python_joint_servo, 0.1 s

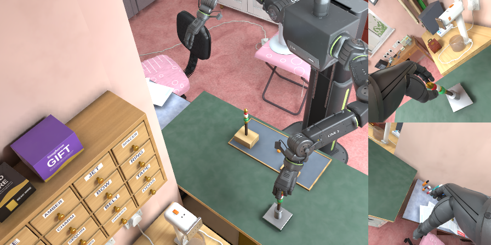R joints -1 108 13 121 89 -61 39, 456 -349 316, 0 0 -100, 100 0 0, 81, tips 13 -10 103, 18 89 104, 3 90 105, -11 90 102, -24 88 86. L joints 108 55 -118 70 81 -52 42, 645 441 213, -2 -1 -100, -93 -36 2, 21, tips 13 -23 104, 20 -56 105, 5 -58 105, -8 -34 52, -18 -34 46. Torso joints 769. Base. Camera 1162 920 1433, -26 -60 -76, -83 53 -14
right.servo_j([-0.010, 1.879, 0.227, 2.116, 1.555, -1.062, 0.684])
right.gripper.move(0.081)
right.move_thumb(0.013, -0.010, 0.103)
right.move_index(0.018, 0.089, 0.104)
right.move_middle(0.003, 0.090, 0.105)
right.move_ring(-0.011, 0.090, 0.102)
right.move_little(-0.024, 0.088, 0.086)
left.servo_j([1.890, 0.958, -2.065, 1.215, 1.417, -0.913, 0.731])
left.gripper.move(0.021)
left.move_thumb(0.013, -0.023, 0.104)
left.move_index(0.020, -0.056, 0.105)
left.move_middle(0.005, -0.058, 0.105)
left.move_ring(-0.008, -0.034, 0.052)
left.move_little(-0.018, -0.034, 0.046)
torso.move(0.769)
base.move(0.000, 0.000, 0.000)

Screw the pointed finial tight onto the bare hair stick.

right.servo_j([-0.008, 1.877, 0.226, 2.117, 1.554, -1.063, 0.685])
left.servo_j([1.898, 0.787, -2.143, 1.134, 1.273, -1.218, 1.429])
left.gripper.move(0.022)
left.move_index(0.020, -0.057, 0.105)
left.move_middle(0.005, -0.056, 0.105)
left.move_ring(-0.008, -0.034, 0.054)
left.move_little(-0.018, -0.033, 0.049)
